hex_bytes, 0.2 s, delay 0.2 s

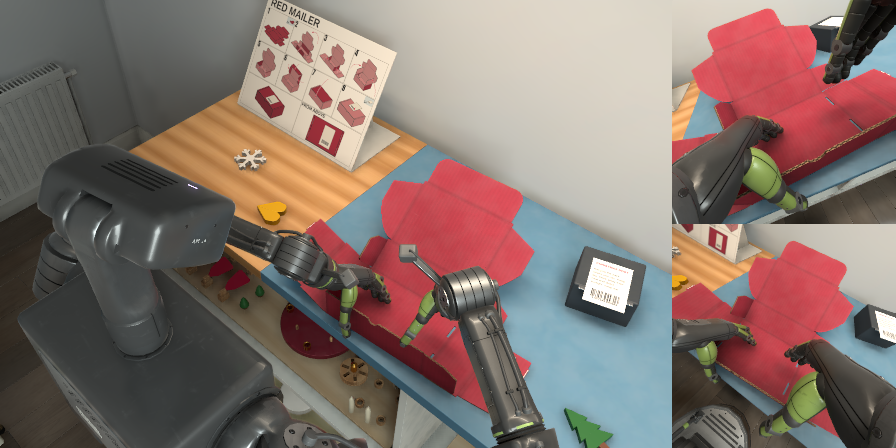R 144 915 656, -41 91 -2, 49 24 84, 96, tips 15 -12 123, 21 106 124, 4 107 126, -12 107 121, -28 104 103. L 56 1008 738, 23 93 -28, -67 -6 -74, 96, tips 15 10 123, 21 -106 124, 4 -107 125, -12 -106 121, -28 -102 104. Base. Camera 1893, 0 72 70, 100 0 0

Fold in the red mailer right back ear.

6DF7F178A7ED69F7230008008008008008008008008008008008008008008008008008008008008008000008008008008008008008008008007FD7F880D800800800800800800
